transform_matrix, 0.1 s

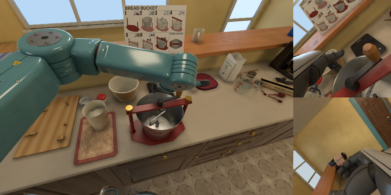R 506 -447 530, 99 0 -14, 0 -100 0, 40, tips 15 19 124, 21 74 125, 4 74 125. L 449 -27 244, 0 0 -100, -92 -40 0, 0, tips 53 -91 85, 17 -104 124, 5 -102 125. Base. Head 5 46. Camera 112 7 593, 70 6 -72, 8 -100 0
right matrix: 0.140 0.001 0.990 0.506 0.002 -1.000 0.001 -0.447 0.990 0.002 -0.140 0.530; gripper: 0.040; thumb: 0.015 0.019 0.124; index: 0.021 0.074 0.125; middle: 0.004 0.074 0.125
left matrix: 0.396 -0.918 -0.004 0.449 -0.918 -0.396 0.005 -0.027 -0.006 0.001 -1.000 0.244; gripper: 0.000; thumb: 0.053 -0.091 0.085; index: 0.017 -0.104 0.124; middle: 0.005 -0.102 0.125
base: 0.000 0.000 0.000
head: 0.081 0.799

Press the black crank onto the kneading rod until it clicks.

right matrix: 0.141 0.001 0.990 0.506 0.002 -1.000 0.001 -0.446 0.990 0.002 -0.141 0.530; thumb: 0.015 0.020 0.124; middle: 0.004 0.075 0.125
left matrix: 0.396 -0.918 -0.004 0.454 -0.918 -0.396 -0.003 -0.025 0.002 0.005 -1.000 0.231; thumb: 0.022 -0.016 0.121; index: 0.017 -0.093 0.127; middle: 0.006 -0.090 0.125
